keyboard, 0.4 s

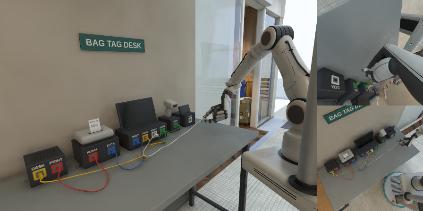R 302 331 1095, -91 41 6, 29 72 -63, 0, tips 21 54 176, 23 81 178, 9 64 88, -14 61 79, -31 60 72. Base. Camera 1268, -1 20 98, 100 5 0

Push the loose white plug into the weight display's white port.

> a3 f7 w39 i20 q8 j12
